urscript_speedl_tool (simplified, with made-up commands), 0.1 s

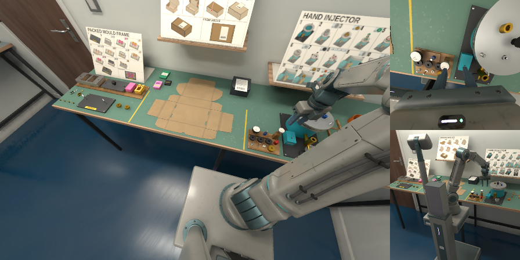R 470 496 354, 0 100 1, 100 0 4, 37. Base. Camera 635, 0 85 53, 100 0 0

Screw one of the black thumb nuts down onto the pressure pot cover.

speedl(in_tool([-0.038, -0.220, 0.075, 0.01, 0.01, -1.57]), a=5)
rq_move(169)
set_base([0.000, 0.000, 0.00])
